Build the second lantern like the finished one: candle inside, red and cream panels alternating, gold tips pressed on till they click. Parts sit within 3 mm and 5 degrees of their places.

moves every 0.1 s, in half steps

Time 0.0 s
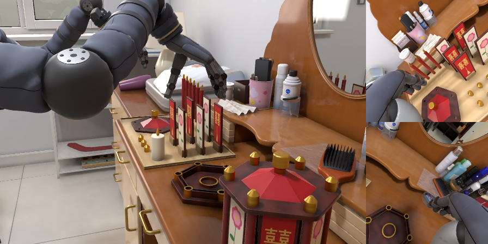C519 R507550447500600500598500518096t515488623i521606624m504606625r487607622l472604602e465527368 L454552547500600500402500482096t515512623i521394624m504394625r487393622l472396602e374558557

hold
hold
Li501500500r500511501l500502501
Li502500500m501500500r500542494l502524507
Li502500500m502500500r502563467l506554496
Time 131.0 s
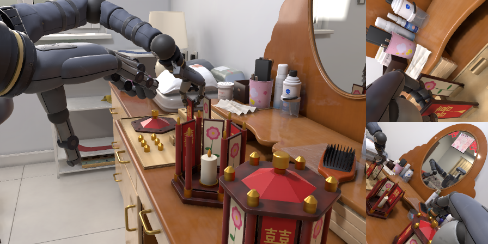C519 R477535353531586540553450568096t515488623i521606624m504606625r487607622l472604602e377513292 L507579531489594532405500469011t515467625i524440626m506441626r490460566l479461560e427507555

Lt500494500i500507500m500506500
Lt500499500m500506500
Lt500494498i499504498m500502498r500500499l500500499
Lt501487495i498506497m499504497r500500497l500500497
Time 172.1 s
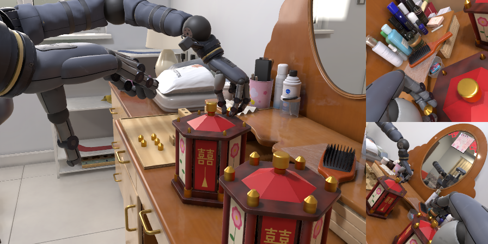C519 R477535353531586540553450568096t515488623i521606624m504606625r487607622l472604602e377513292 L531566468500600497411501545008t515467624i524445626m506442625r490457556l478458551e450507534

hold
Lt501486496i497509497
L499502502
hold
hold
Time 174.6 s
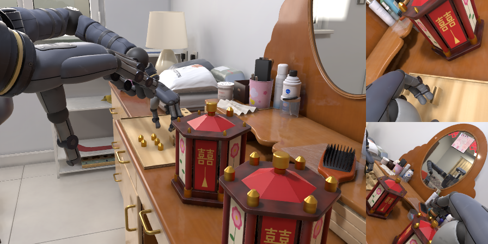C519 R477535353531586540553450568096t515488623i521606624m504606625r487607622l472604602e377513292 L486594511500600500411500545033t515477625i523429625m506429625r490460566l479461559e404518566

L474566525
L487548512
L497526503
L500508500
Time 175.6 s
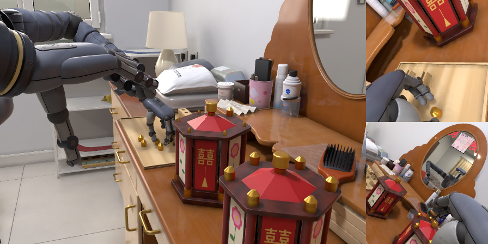C519 R477535353531586540553450568096t515488623i521606624m504606625r487607622l472604602e377513292 L484606513500600500411500545026t515474625i523432625m506432625r490460566l479461559e404522566

L502528501t500495500i500505500m500505500e517500495
L500516500t500495500i500505500m500505500
Li500505500m500505500
Lt500495500i500505500m500505500
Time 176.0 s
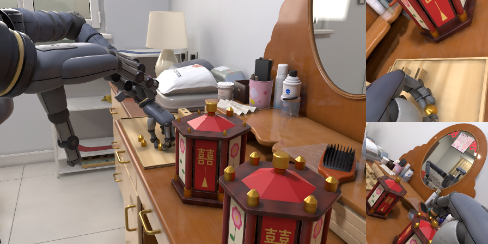C519 R477535353531586540553450568096t515488623i521606624m504606625r487607622l472604602e377513292 L484610513500600500411500545016t515468625i523437625m506438625r490460566l479461559e406522565

Lt500495500i500505500m500505500
Lt500500499i500506500m500501500
L500496500t500494498i500502499m500502499r500500499
L500474500t501488496i499504498m500504497r500500497l500500498
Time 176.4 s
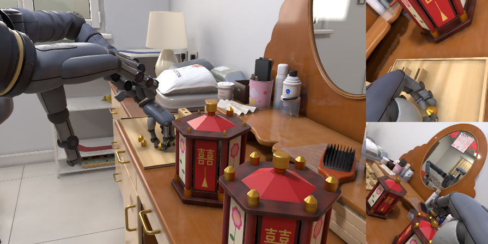C519 R477535353531586540553450568096t515488623i521606624m504606625r487607622l472604602e377513292 L484610513500600500411500545012t515468625i524442626m506441626r490460566l479461559e406522565

L503446499t502483495i499505498m500506497
L508420490i499506497m500507497r500500497l501500497
L515402482i498507497r500500497
L525400471t501487496r500500497l501499498
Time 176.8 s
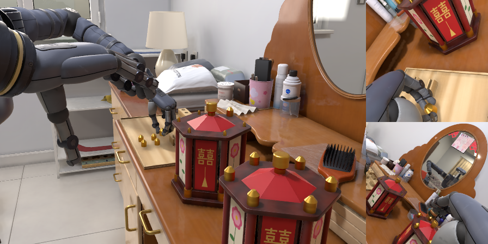C519 R477535353531586540553450568096t515488623i521606624m504606625r487607622l472604602e377513292 L485594511501600500411501545009t516465624i524440625m506441625r490460562l479461556e402519566

L534404459r500500497l500500498
L544414448e556466482
L551424442r500499497l500500498e569460474
L557434436
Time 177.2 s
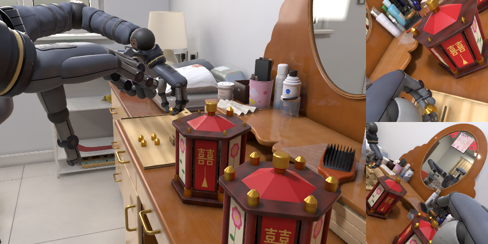C519 R477535353531586540553450568096t515488623i521606624m504606625r487607622l472604602e377513292 L493577503500600500411500545010t516465624i523440625m506441625r490460560l479460554e412512563

L560442428r500499498l500499498
L563452425
L566458424i499507498r499499498l500499498
L567464420e579470440
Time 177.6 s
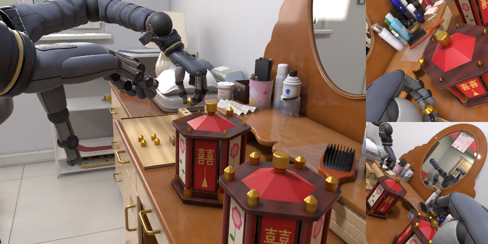C519 R477535353531586540553450568096t515488623i521606624m504606625r487607622l472604602e377513292 L508564485500600500411500545010t516465624i523440625m506441625r490459557l478459552e430505553

L567468420e578472431
L570468419r500498499l500499500e573478427
L569468421e568486425
L569474421e564490419
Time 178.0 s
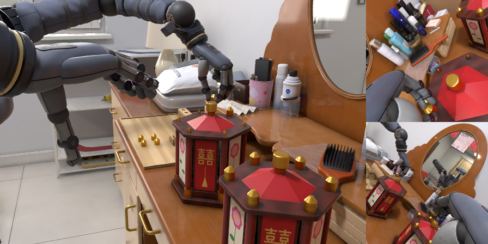C519 R477535353531586540553450568096t515488623i521606624m504606625r487607622l472604602e377513292 L523557468500600500411500545010t516465624i523440625m506441625r490457555l478458551e446500537

L567482420498500499500e558496417
L564502423
L556524435
L535538462
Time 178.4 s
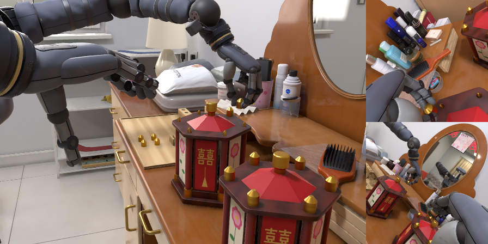C519 R477535353531586540553450568096t515488623i521606624m504606625r487607622l472604602e377513292 L536557451499600499411500545010t516465624i523440625m506441625r490457555l478458551e458502519

L516538487
L502524501
hold
hold
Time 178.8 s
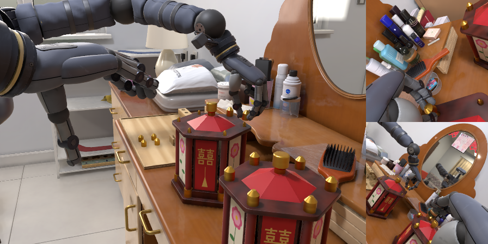C519 R477535353531586540553450568096t515488623i521606624m504606625r487607622l472604602e377513292 L538562450500600499411500545010t516465624i523440625m506441625r490457555l478458551e459505517

hold
hold
L497500501499500496500
L495502502498500493500
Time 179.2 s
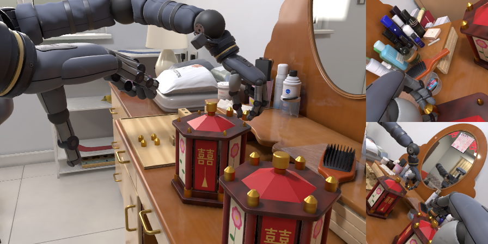C519 R477535353531586540553450568096t515488623i521606624m504606625r487607622l472604602e377513292 L538563450500600499411501545010t516465624i523440625m506441625r490457555l478458551e459505518

L495502502498500495500
L497504501499500497500
L499508502
L500512500
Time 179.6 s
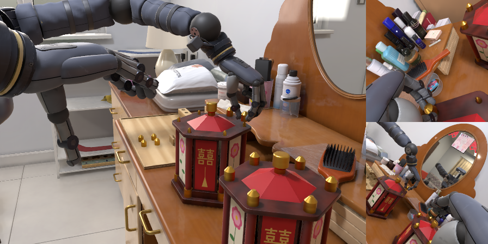C519 R477535353531586540553450568096t515488623i521606624m504606625r487607622l472604602e377513292 L537564450504600498411504545010t516465624i523440625m506441625r490457555l478458551e458505519

L500512500
L500512500
L500512500e501500498
L500508500e501496496
